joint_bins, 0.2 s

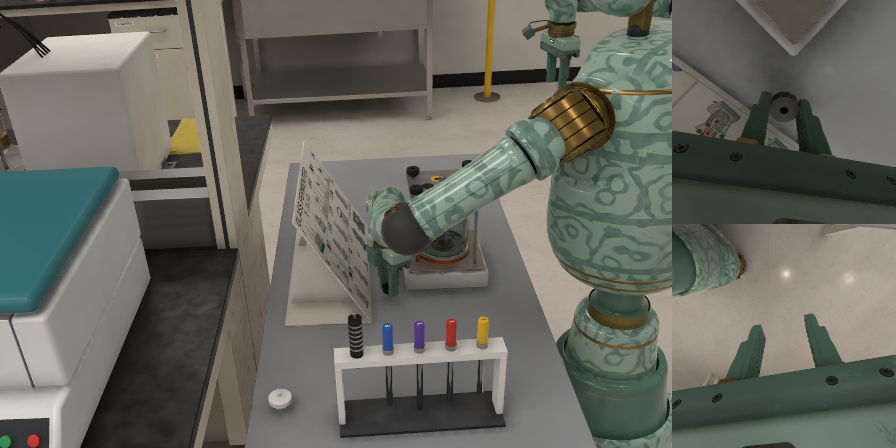R joints 115 75 -103 116 -120 114 -57, 389 -368 342, 0 0 -100, 87 -49 0, 44. L joints 49 50 -75 95 84 -86 -35, 414 283 34, 0 0 -100, -96 29 0, 28. Torso joints 399. Base. Camera -481 1296 982, 63 -60 -50, -72 -70 -6

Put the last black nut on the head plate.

128 128 128 128 128 128 128 102 138 137 130 145 143 112 139 0 128 128 128 128
